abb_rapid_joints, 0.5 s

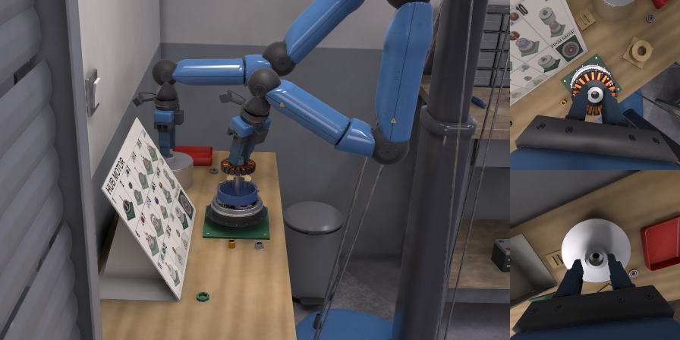R joints -8 36 54 0 -90 -162, 634 -138 113, 0 0 -100, -17 -99 0, 46. L joints -11 -5 124 11 -101 149, 428 101 190, 24 -25 -94, -72 -69 0, 28. Torso joints 782. Base. Camera 434 1633 838, -3 -91 -41, -100 2 3
T_ROB_R: MoveAbsJ [-8.1,35.8,54.3,-0.1,-90.3,-162.3], vmax, fine, tool0;
T_ROB_R: g_MoveTo 46.1;
T_ROB_L: MoveAbsJ [-11.4,-5.4,123.8,11.5,-101.5,149.3], vmax, fine, tool0;
T_ROB_L: g_MoveTo 27.7;
Set_torso [781.5];
Set_base [0.0,0.0,0.0];

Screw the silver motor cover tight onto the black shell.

T_ROB_R: MoveAbsJ [-8.1,35.5,54.9,-0.1,-90.6,-162.3], vmax, fine, tool0;
T_ROB_R: g_MoveTo 62.1;
T_ROB_L: MoveAbsJ [-11.4,-5.9,123.3,11.4,-100.4,149.1], vmax, fine, tool0;
T_ROB_L: g_MoveTo 0.2;
Set_base [0.0,0.1,0.0];
